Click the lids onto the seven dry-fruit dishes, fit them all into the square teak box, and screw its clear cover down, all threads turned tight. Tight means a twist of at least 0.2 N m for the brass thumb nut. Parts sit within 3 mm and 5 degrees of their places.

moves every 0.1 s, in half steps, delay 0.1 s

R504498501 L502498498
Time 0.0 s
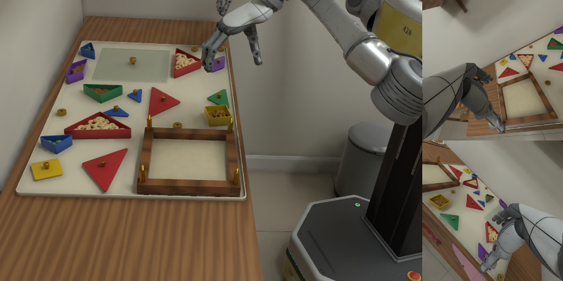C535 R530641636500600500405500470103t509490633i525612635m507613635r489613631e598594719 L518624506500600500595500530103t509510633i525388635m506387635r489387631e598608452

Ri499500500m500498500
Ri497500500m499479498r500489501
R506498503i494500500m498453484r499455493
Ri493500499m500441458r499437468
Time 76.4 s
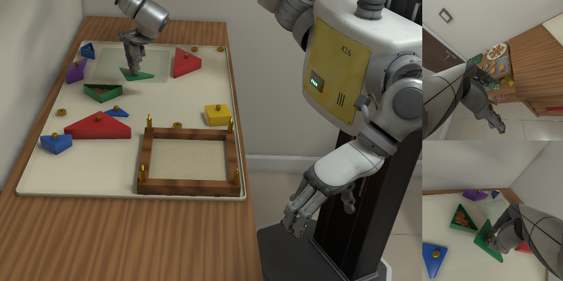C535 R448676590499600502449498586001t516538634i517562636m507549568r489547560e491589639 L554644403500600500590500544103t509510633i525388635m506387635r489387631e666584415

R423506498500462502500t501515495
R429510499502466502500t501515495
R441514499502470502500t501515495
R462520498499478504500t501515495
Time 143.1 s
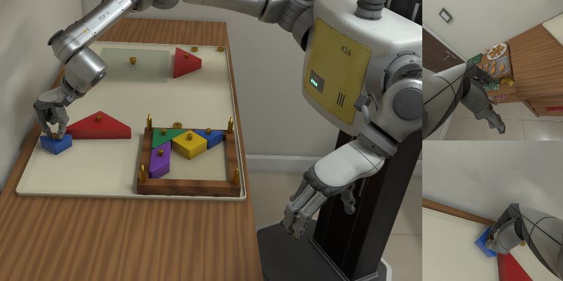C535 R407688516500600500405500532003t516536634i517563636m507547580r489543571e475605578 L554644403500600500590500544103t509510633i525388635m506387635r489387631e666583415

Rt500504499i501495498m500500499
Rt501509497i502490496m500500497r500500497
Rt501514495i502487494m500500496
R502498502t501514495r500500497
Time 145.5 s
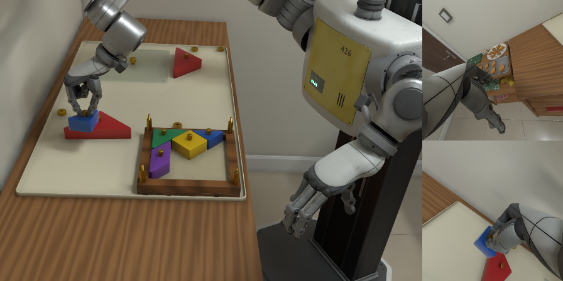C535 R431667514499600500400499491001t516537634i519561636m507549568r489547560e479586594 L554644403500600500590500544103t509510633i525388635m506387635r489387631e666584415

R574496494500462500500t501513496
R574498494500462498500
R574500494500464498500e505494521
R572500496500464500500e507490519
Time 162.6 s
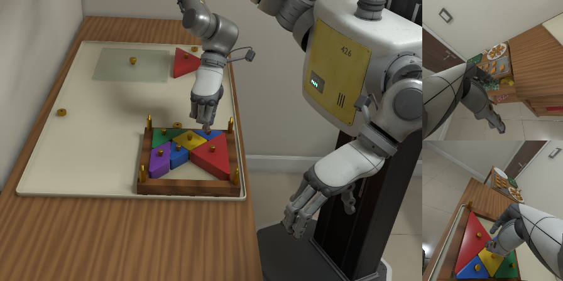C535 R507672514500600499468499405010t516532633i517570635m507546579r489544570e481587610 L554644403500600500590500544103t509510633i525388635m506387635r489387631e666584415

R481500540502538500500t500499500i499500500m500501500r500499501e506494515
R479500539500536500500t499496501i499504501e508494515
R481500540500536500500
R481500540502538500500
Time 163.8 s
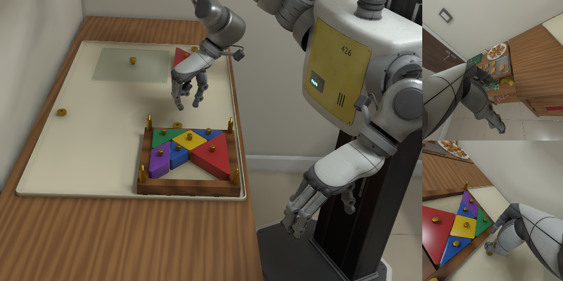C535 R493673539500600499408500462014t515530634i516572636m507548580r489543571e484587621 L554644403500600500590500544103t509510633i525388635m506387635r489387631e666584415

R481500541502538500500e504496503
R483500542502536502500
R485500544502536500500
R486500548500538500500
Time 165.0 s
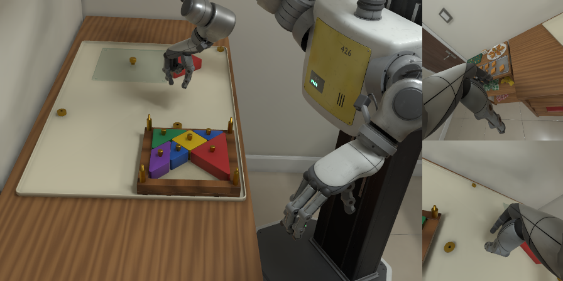C535 R484674571500600499411501545014t515530634i516572636m507548580r489543571e489588635 L554644403500600500590500544103t509510633i525388635m506387635r489387631e666584415

R500500565502536500500
R501500567500536500500
R503500569500538500500
R504500572502538500500
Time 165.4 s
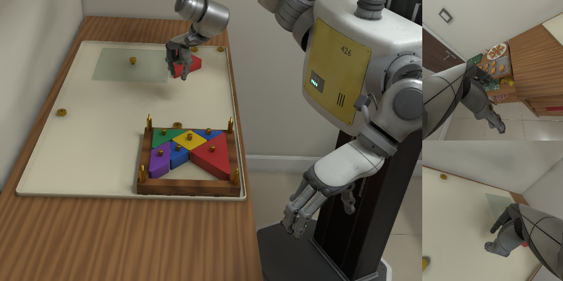C535 R484674585500600499427501568014t515530634i516572636m507548580r489543571e495590645 L554644403500600500590500544103t509510633i525388635m506387635r489387631e666584415

R504500574502538500500
R504500574502538500500
R506500574502536500500
R506500572500536500500
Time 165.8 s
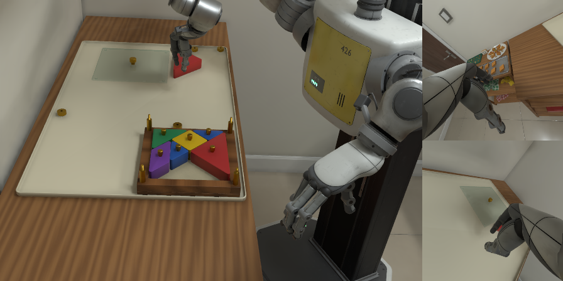C535 R485674601500600500450500586014t515530634i516572636m507548580r489543571e503592656 L554644403500600500590500544103t509510633i525388635m506387635r489387631e666584415

R506500572500536500500
R504500574502538500500
R504500574502538500500
R506500574500536500500
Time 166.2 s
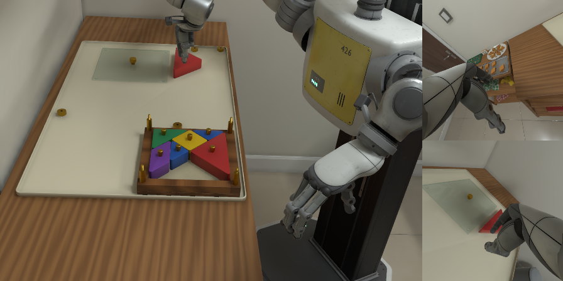C535 R486674617500600500476500597014t515530634i516572636m507548580r489543571e515594667 L554644403500600500590500544103t509510633i525388635m506387635r489387631e666584415

R506500574500536500500
R506500572502538500500
R506500572502538500500
R504502572502536500500
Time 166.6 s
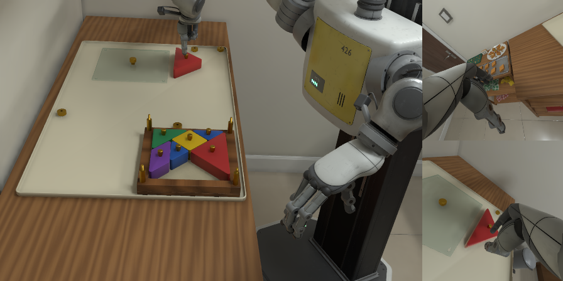C535 R487674633500600500504500600014t515530634i516572636m507548580r489543571e526596675 L554644403500600500590500544103t509510633i525388635m506387635r489387631e666584415

R505508568500534500500
R507520558500530500500
R505530545502522500500
R502532525502512500500
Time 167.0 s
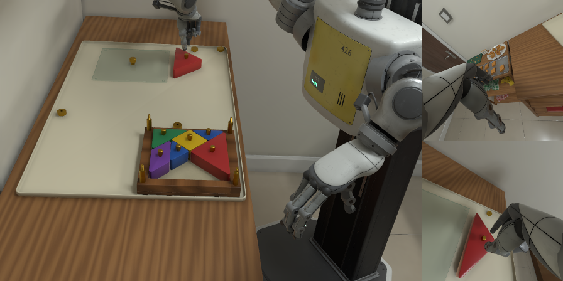C535 R487678647500600499528500596014t515530634i516572636m507548580r489543571e535597679 L554644404500600500590500544103t509510633i525388635m506387635r489387631e666584414

R501526506
R502514500
hold
hold
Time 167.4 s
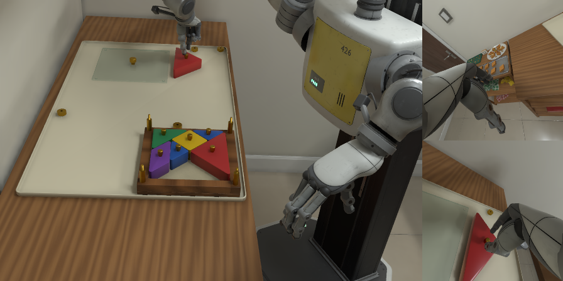C535 R487683649500600500532500595014t515530634i516572636m507548580r489543571e534597678 L554644403500600500590500544103t509510633i525388635m506387635r489387631e666584414

hold
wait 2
R502498498
R503498496
hold
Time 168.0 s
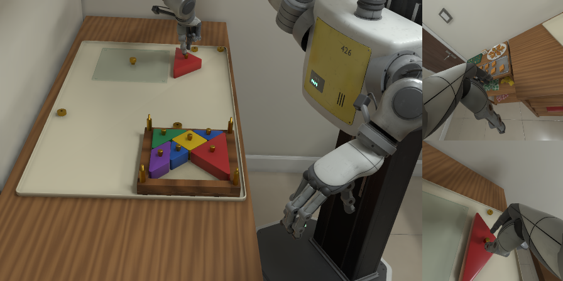C535 R488683649500600500532500595014t515530634i516572636m507548580r489543571e534597678 L554644403500600500590500544103t509510633i525388635m506387635r489387631e666584414

hold
R502500500
R504510501
R504520501t500503500i500497500
R504522501t501506500i500494500
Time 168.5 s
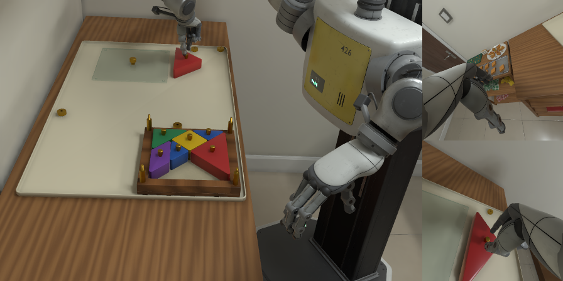C535 R488684649500600500532500595014t515530634i516572636m507548580r489543571e533597678 L554644403500600500590500544103t509510633i525388635m506387635r489387631e666584414

R504518501t501506500
R504510501t501505500i501494500
R502502500t501505500i501494500
Rt501505500i501494500
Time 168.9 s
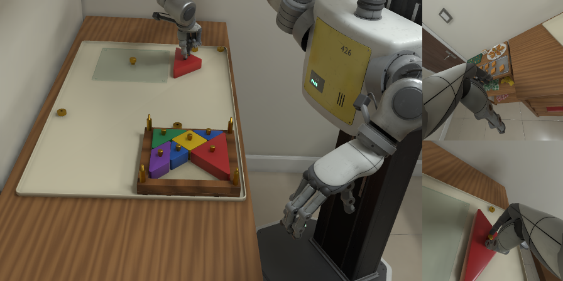C535 R488688649500600500532500595005t516536634i517566636m507548580r489543571e531597677 L554644403500600500590500544103t509510633i525388635m506387635r489387631e666584414

Rt500499500
Rt501505498i501494498r500500499
Rt501510497i502490496m500499497r500500497
Rt502515495i502487495
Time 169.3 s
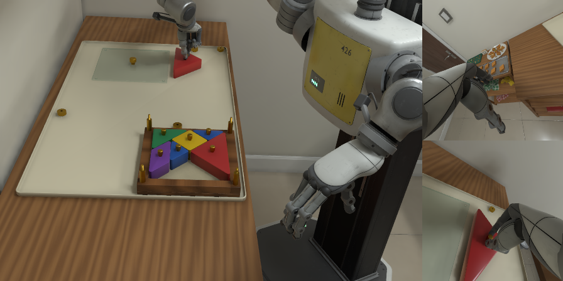C535 R488688649500600500532500595002t516536635i517562636m507548580r489543571e531597677 L554644403500600500590500544103t509510633i525388635m506387635r489387631e666584414

Rt502514495m500500497r500500497
R502494500t501514496m500500497r500500497
R502488500t501514496m500500497r500500497
R502482500t501514496m500500497r500500497
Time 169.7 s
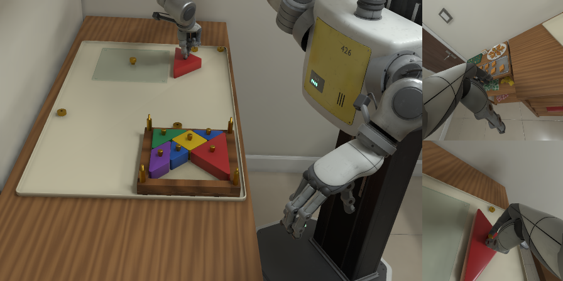C535 R488687649500600500532500595001t516538634i517562636m507547576r489543567e531597677 L554644403500600500590500544103t509510633i525388635m506387635r489387631e666584414

R502478500t501514496m500500497r500501497
R502484500t501513496m500500497r500501497
Rt501513495i502487495m500500497r500501497
Rt501513495m500500497
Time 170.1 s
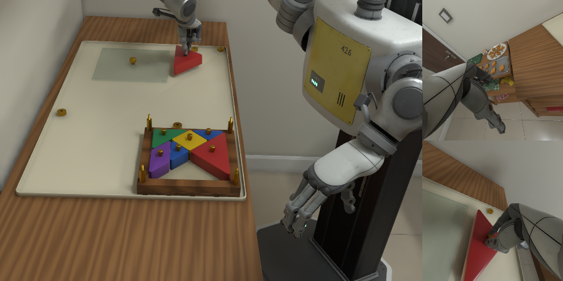C535 R488684649500600500532500595001t516538634i517562636m507547572r489544563e533597678 L554644404500600500590500544103t509510633i525388635m506387635r489387631e666584414

Rt501513496m500500497r500501498
Rt501514496m500501497
Rt501514496r500502499
Rt501514496
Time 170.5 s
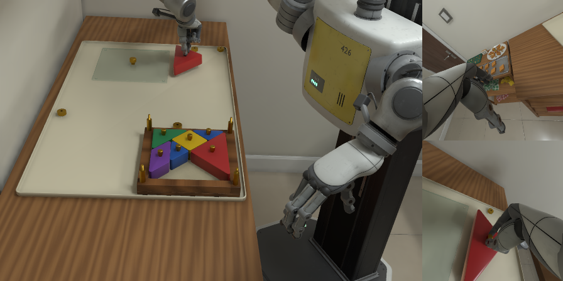C535 R488685649500600500532500595001t516538634i517562635m507548568r489545561e533597678 L554644404500600500590500544103t509510633i525388635m506387635r489387631e666584414

Rt501514496
R502494498t501514496
R502480498t501514496e507506505
R503464496t501514496
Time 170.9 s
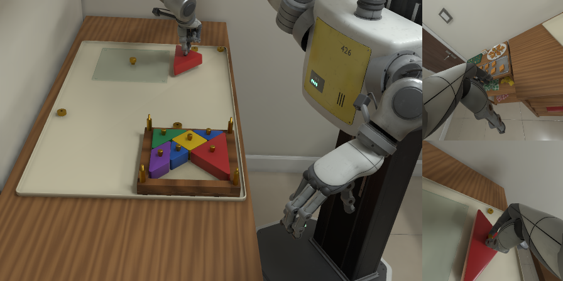C535 R488684649500600500532500595001t516538634i517562635m507549568r489546560e533597678 L554644403500600500590500544103t509510633i525388635m506387635r489387631e666584414

R504450487500496502500t501514496
R505442472500492500500t501514496
R503442454500486500500t501514495
R504450438500482500500t501514495
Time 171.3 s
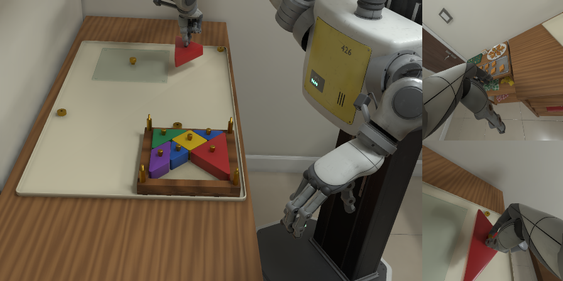C535 R488673645500600500527500596001t516538635i517562635m507549568r489546560e536597679 L554644404500600500590500544103t509510633i525388635m506387635r489387631e666584414

R506460424500478500500t501514495
R508468416498476500500t501513496
R507476410498474500500t501513496
R508484404498472500500t501513496
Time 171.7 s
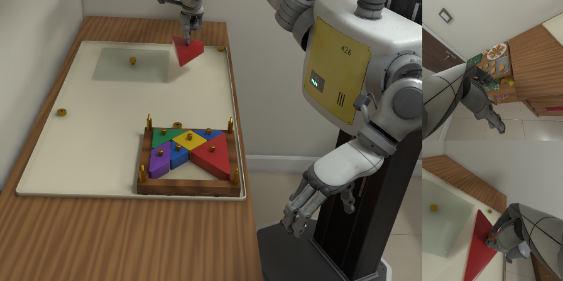C535 R489665627499600500510501599001t516538634i517562635m507549568r489546560e527595675 L554644403500600500590500544103t509510633i525388635m506387635r489387631e666584414

R509490398498470500500t501513496
R507494394498468500500t501514496e413476425
R508496392496468501500t501514496e417472413
R508496390496468501500t501514496
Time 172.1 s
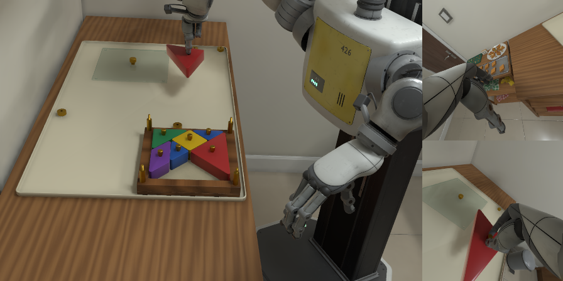C535 R490664605499600499487501599001t516538635i517562635m507549568r489546560e509591661 L554644403500600500590500544103t509510633i525388635m506387635r489387631e666584414

R510498388498468500500t501514495
R508498388498466500500t501514495e429478387
R508498390496466501500t501514495e448464382
R508498390496468501500t501513496e457468381
